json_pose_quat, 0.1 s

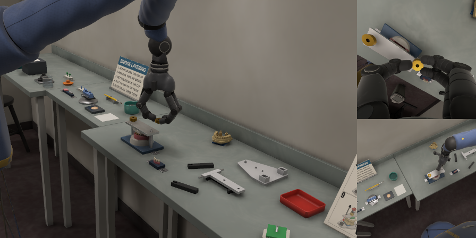R 648 -159 926, 0 0 -100, 60 -80 0, 17, tips 0 -20 158, 15 17 160, -15 20 160. Camera -23 -1301 1413, 52 78 -34, 84 -54 4
{"arm": {"position": [0.648, -0.159, 0.926], "rotation": [0.000, 0.948, 0.319, 0.001], "gripper": 0.017, "thumb": [0.000, -0.020, 0.158], "index": [0.015, 0.017, 0.160], "middle": [-0.015, 0.020, 0.160]}}

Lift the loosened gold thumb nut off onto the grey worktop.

{"arm": {"position": [0.673, -0.160, 0.926], "rotation": [0.003, 0.993, 0.115, 0.003], "gripper": 0.001, "thumb": [0.000, -0.015, 0.155], "index": [0.015, 0.013, 0.158], "middle": [-0.015, 0.015, 0.158]}}
